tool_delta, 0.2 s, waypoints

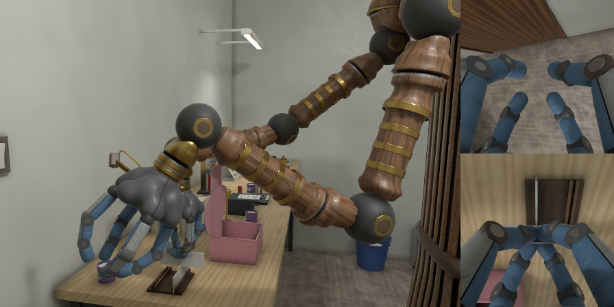R -137 416 961, 0 100 1, -55 -1 83, 5, tips 0 -12 178, 12 0 178, 0 12 178, -12 0 178. L -212 274 594, -56 82 -16, -34 -5 94, 44, tips 0 32 179, 32 0 179, 0 -32 179, -32 0 179. Base. Camera 514, 0 14 99, 100 0 0

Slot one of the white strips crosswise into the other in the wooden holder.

R500500507500500500495t500509495i487504492m502487493r514496492 L500500500t500500500i500500500m500500500r501500500 B500500500
